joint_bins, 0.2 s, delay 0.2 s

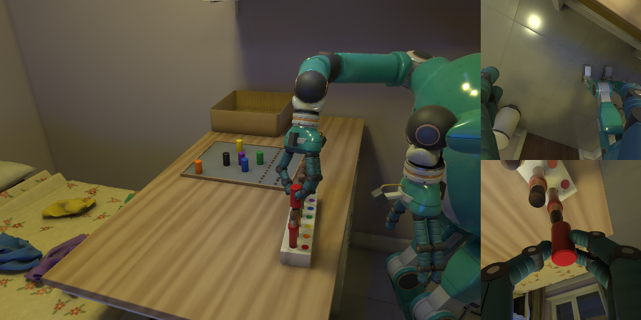R joints 120 19 -73 67 90 -74 -57, 544 180 974, 19 30 -94, -67 74 10, 15, tips 0 -16 144, 12 17 146, -12 16 146. L joints 112 110 -87 125 -75 83 -51, 375 379 955, 0 0 -100, 0 -100 0, 126, tips 0 75 145, 12 -74 147, -12 -74 147. Torso joints 419. Camera 707 899 1411, -5 -90 -44, -100 8 -4

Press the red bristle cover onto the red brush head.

121 126 125 129 123 133 129 1 128 128 128 128 128 128 128 128 128 128 128 128 128 128 128 129 255 128 128 128 128 128 128 128 128 128 128
